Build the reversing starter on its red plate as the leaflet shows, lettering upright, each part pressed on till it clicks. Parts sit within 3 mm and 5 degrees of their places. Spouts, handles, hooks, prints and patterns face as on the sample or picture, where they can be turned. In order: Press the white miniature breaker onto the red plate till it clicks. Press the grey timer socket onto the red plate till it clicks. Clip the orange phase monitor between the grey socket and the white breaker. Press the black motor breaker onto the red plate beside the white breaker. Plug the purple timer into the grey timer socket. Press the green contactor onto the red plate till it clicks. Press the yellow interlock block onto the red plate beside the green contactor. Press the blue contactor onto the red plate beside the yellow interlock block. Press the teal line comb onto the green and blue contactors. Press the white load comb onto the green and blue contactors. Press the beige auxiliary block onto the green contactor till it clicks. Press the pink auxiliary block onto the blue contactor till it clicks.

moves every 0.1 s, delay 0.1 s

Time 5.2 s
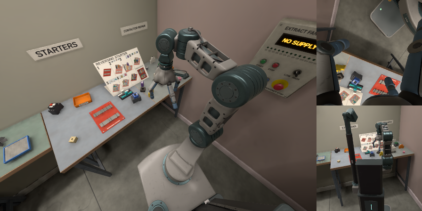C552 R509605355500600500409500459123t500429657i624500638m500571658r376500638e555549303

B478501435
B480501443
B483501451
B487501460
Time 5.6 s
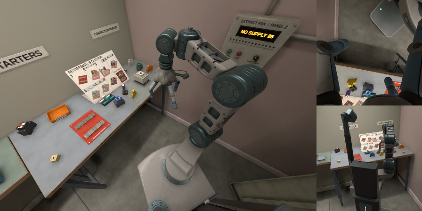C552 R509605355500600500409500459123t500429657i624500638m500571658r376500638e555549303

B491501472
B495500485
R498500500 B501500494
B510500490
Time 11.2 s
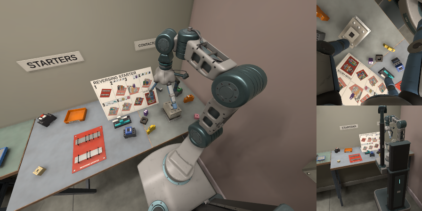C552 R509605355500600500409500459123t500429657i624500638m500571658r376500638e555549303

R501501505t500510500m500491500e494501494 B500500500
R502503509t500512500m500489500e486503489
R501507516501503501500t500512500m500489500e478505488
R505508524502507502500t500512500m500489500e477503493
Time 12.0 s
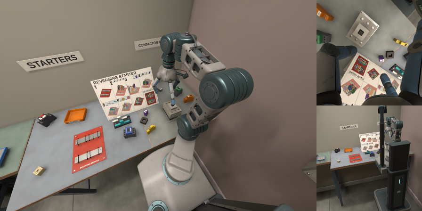C552 R512612370495600503404496472081t500452657i624500638m500552658r376500638e545550303

R511517546507517504500t500512500m500487500
R511517547507517504500t500512500m500487500
R510517546507516504500t500505500m500488500
R510518546508517504500t500505500m500494500
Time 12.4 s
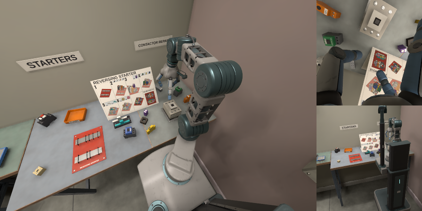C552 R516619389490599513401491495051t500467658i624500638m500537658r376500638e542549312

R510518546508517504500t500502499m500496498
R510518545508517503500t500511496i498500502m500485494r502500502
R510518546508517502500t500503499i500500499m500493498r500500499
R510518546509517502500t500508497i498500502m500485495r502500502
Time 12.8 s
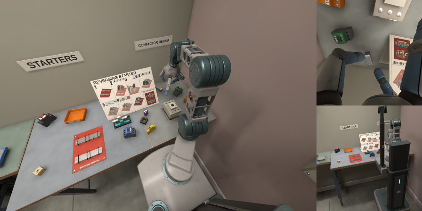C552 R520626409489596525403485518035t500473656i624500639m500527656r376500639e540550323

R510518546509516502500t500495502i501500499m500506503r499500499
R509517545509516501500
R509518546509517501500
R508518546509517501500t500498501
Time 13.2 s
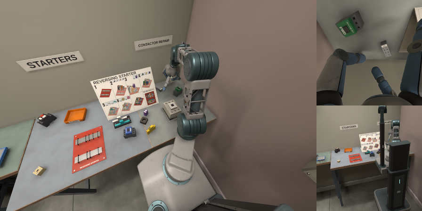C552 R525634428494593537410479538031t500474656i623500639m500523656r377500639e537554335

R510518546508517500500
R509517546508516499500
R508517544508515499500
R508517540507513499500
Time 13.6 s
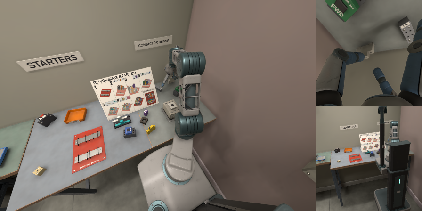C552 R528640446503589546420474554037t500472657i624500638m500527657r376500638e533561349

R506515533506509499500
R504512522504505499500
R502507512
R501503505
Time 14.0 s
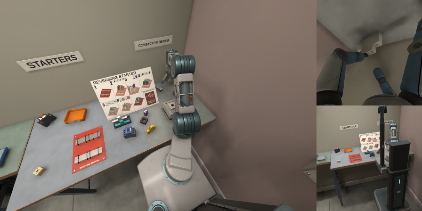C552 R531648462512585552429470564037t500472657i624500638m500527657r376500638e529569360

R500501501
hold
hold
R501505500
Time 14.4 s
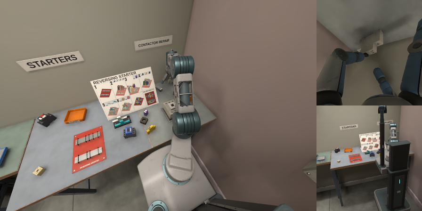C552 R532648463512584553430470564037t500472657i624500638m500527657r376500638e529570361

R501509500500501500500
R501513500
R500515500
R500517499
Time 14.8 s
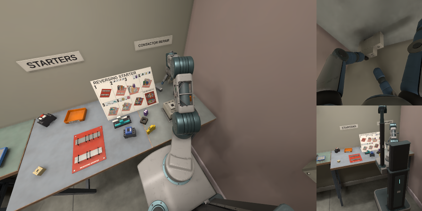C552 R532651463513584553430470565037t500472657i624500638m500527657r376500638e528571362

R500517500t500506500m500494500
R500514500t500512500m500488500
R500511500t500512500m500488500
Rt500504500m500496500
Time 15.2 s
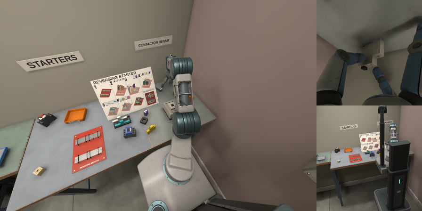C552 R532658463513584553430470565031t500475657i624500638m500525657r376500638e528573364

R500501500t500507496i499500501m500488494r501500501
Rt500516489i496500503m500472482r504500503
Rt500525483i493500506m500461470r507500506
R499498500i493500506m500464472r507500506
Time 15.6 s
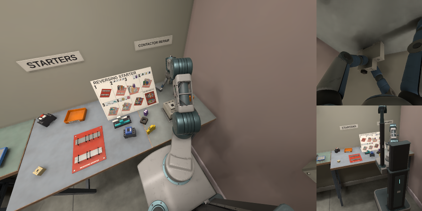C552 R532660463513584552430470565014t500483656i622500640m500516657r378500640e528574364

R499492500i493500505r507500505
R499485497i493500505m500466475r507500505
R495477486500499500500i493500505r507500505
R489471474500497500500i493500505r507500505
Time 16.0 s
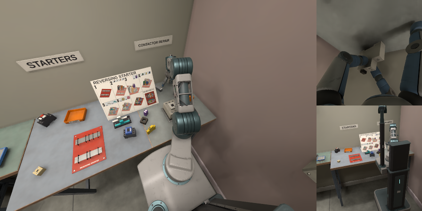C552 R532657462513584553430470565012t500484656i614500647m500515655r386500647e528572363

R485469464500492500500i493500505r507500505
R483470459500487500500i493500504r507500504
R483471457499483500500e516474456
R482471457499481500500
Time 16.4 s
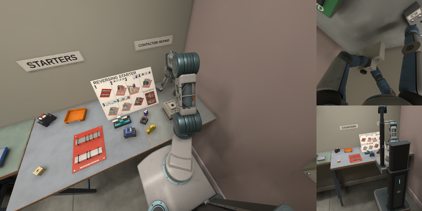C552 R526645449507584554423470557012t500484656i606500652m500515655r394500652e530560349

R483472457499480500500t500524484i497500501r503500501
R482472457499480500500i496500502r504500502
R481473456499479500500
R479475456500479500500i496500502r504500502
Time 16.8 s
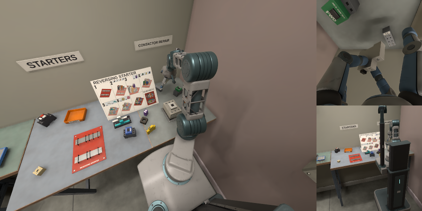C552 R518633431492584554411470533012t500484656i601500654m500515655r399500654e537552330

R478478456500480500500
R476480456499480500500
R475482455499479500500
R474485455499479500500
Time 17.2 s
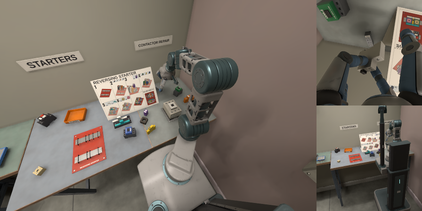C552 R510625414479584550405470509012t500484656i598500656m500515655r402500656e543549313

R472488456499480500500
R470491456499480500500
R469495456499479500500
R468497457499479501500
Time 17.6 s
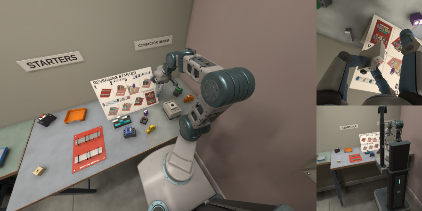C552 R499619395466584542406471482012t500484656i597500656m500515655r403500656e547550301

R467500458499479501500
R466504458499479500500
R465507459500480500500
R464509461500480500500
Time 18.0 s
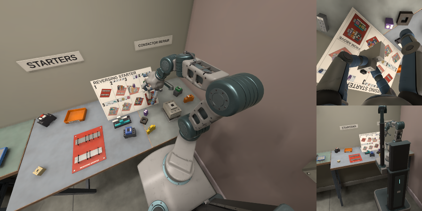C552 R483619374454584528417471452012t500484656i597500656m500514655r403500656e550551297

R464511462499480500500e500499509
R465513463499480500500e497498513
R465515463500481501500
R463515463500483501500
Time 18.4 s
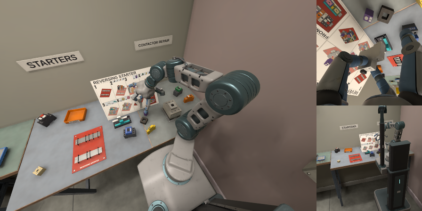C552 R470623360449585515432471433012t500484656i597500656m500514655r403500656e550551300

R462516462500489500500
R462516462500495500500
R463515461e489498519
R463515461e483495524
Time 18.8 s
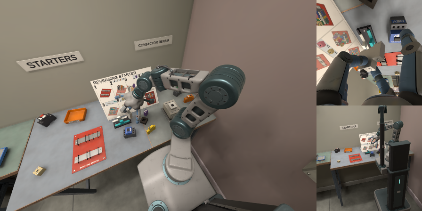C552 R452631341447584504448471420012t500484656i597500656m500514655r403500656e545551305

R464516461e474495521
R463518462
R465522464
R469527468
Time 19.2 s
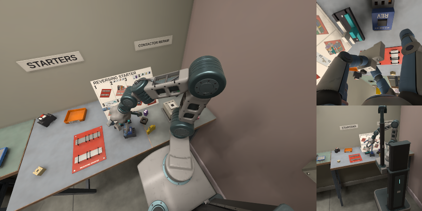C552 R436638324447584504448471420012t500484656i597500656m500514655r403500656e534549313

R477533476
R484535483
R492529492e472505498
R498520498e484505498
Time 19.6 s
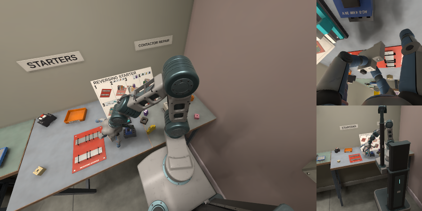C552 R425652313447584504448471420012t500484656i597500656m500514655r403500656e515550313

R501509501e493503500
Re498500500
hold
hold
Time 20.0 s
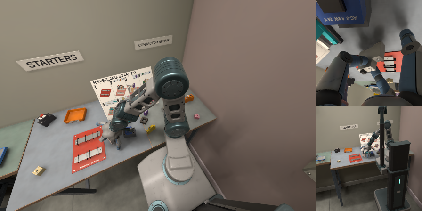C552 R425657313446584504448471420012t500484656i597500656m500514655r403500656e510550313

R500502500502500498500t500525484m500467476
R499504499505500495500
R499505499507500494500
R499505499507500495500
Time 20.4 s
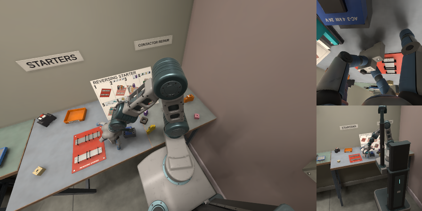C552 R425658312449586507447475419012t500484656i597500656m500515655r403500656e508551312

R500505499504500497500
R500504500
hold
R501501500
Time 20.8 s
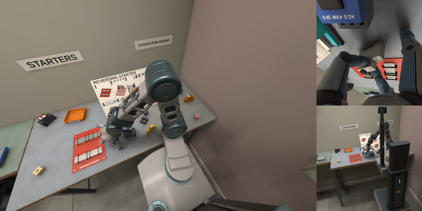C552 R424660312453588512446483418012t500484656i597500656m500515655r403500656e504551310

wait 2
Rt500513493m500482490
R500500501t500499500m500499500
Rt500498500m500502500
Rt500496500m500504500
Rt500492500i508500496m500509500r492500496
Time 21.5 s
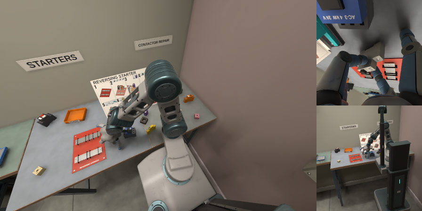C552 R424660312453588512446483418016t500482656i597500656m500517656r403500656e504551310

Rt500491501i515500491m500511501r485500491
Rt500494501i518500489m500508501r482500489
R500498500i514500490m500504501r486500490
R500493500t500499501i512500491r488500491
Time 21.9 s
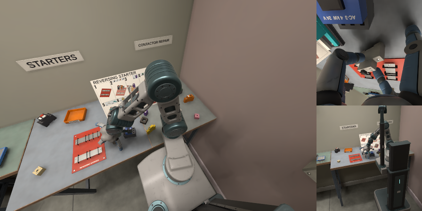C552 R424660313453588512446483418035t500473657i610500649m500527657r390500649e504551310

R501487500i509500493r491500493
R500480500
R499478500500501498500t500491500i503500497m500509500r497500497
R498484500498503492500t500489500m500512500
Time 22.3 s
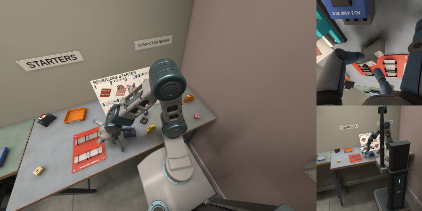C552 R425656313453588512446483418037t500472658i622500640m500528657r378500640e508550311

R497490501496504486500i501500499r499500499
R496494502495505484500
R496495502494506484500
R496497502494506483500
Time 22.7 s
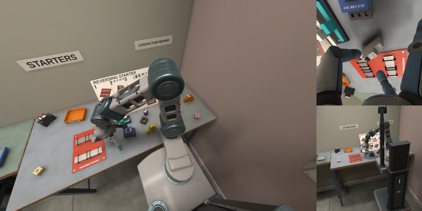C552 R424650313469595510439489422059t500461658i624500638m500539657r376500638e505550311

R495499503494505483500
R495501503493505484500
R497503502494511488500
R499502501496530494500e485506504
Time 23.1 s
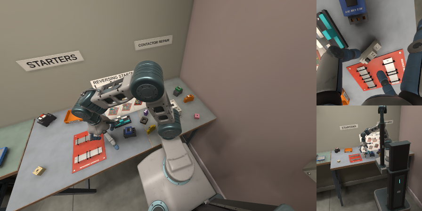C552 R423649314494600502431497428060t500461658i624500638m500539657r376500638e492553312

R500501500499547498500
R501500501500554500500
R499500500500556500500
R500500500500556500500
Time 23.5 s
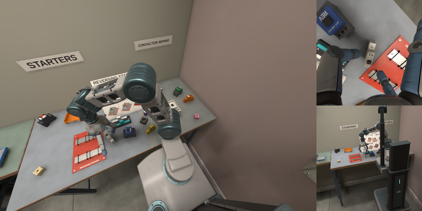C552 R423650314500600500402500478060t500461658i624500638m500540657r376500638e488555313

R501500500500553500500
R500500500500545500500
R500500500500533500500
R500500500500517500500
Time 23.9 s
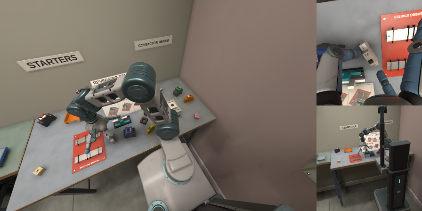C552 R423650314500600500415500552060t500461658i624500638m500540657r376500638e487554312

hold
hold
R500504500
R500509500500499501500
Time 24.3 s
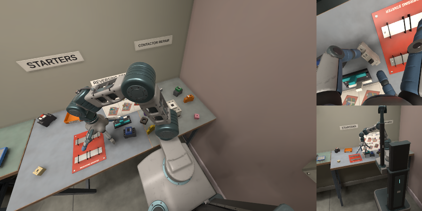C552 R423650314500600500423500564060t500461658i624500638m500540657r376500638e487554312

R500514500
R500516500t500506500m500495500
R500515500t500512500m500489500
R500512500t500513500m500489500
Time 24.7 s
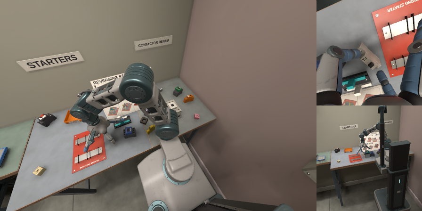C552 R422656314500600500423500564058t500462658i624500638m500539657r376500638e485555312

R501507500t500506500m500489500
Rt500504497m500494497
Rt500514492i497500503m500477488r503500503
Rt500525486i494500506m500464478r506500506
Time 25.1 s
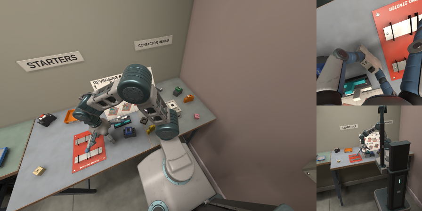C552 R422659314499600500423500564041t500471658i624500638m500531658r376500638e484555312

R500498500t500526486i493500506m500462476r507500506
R500492500t500526486i492500506m500461476r508500506
R497486500i493500506r507500506
R487479500500504500500i493500505r507500505
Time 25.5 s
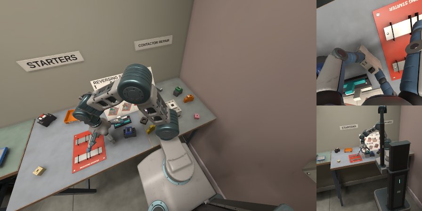C552 R423658314500600500423500564038t500473656i617500645m500530657r383500645e485555312

R474475501500509500500i493500505r507500505
R459480501500513500500e473510499
R449489501500515500500i495500503r505500503
R445494501500517500500
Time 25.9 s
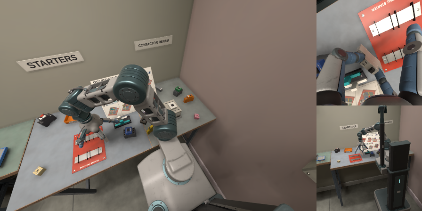C552 R412649314500600500431500572038t500473656i609500650m500530657r391500650e479557312

R445495501500517500500
R450501501500515501500t500525487i497500502r503500502
R458508501500513501500i496500502r504500502
R474512501501509501500
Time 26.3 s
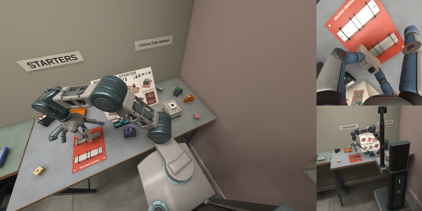C552 R390648315501600499450501587038t500473656i605500652m500530657r395500652e459565310

R489513500501505501500
R499508500i498500501r502500501
Ri497500501m500461475r503500501
R500499500
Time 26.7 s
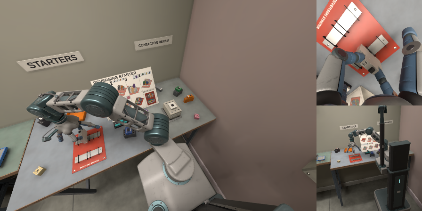C552 R383653315500600500458500591038t500473656i602500654m500530657r398500654e452570309

R500499500500500501500
Ri498500501r502500501
R501499500
hold
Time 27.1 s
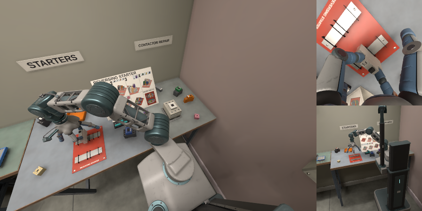C552 R383653315499600500458500591038t500473656i599500655m500530657r401500655e453570309

R501502499501499499500
R501505499502499499500
R500506499
R500506500501500499500
